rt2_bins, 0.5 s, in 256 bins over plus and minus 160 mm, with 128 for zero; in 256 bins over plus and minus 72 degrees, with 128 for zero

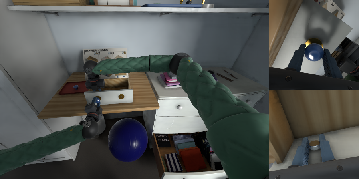R 778 66 68, 0 0 -100, -15 -99 0, 22. L 717 77 66, 99 -15 0, 5 31 95, 37. Base. Camera 149 -22 534, 78 -22 -58, -27 -96 0

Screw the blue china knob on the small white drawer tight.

0 128 128 128 128 128 128 255 128 127 127 189 119 125 191 128 128 128
